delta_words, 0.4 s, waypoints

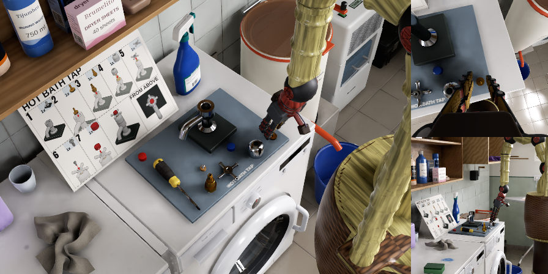R 142 1239 972, -18 94 28, 84 0 55, 35. Camera 1296, -4 79 61, 100 5 0

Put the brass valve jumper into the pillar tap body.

R right 3
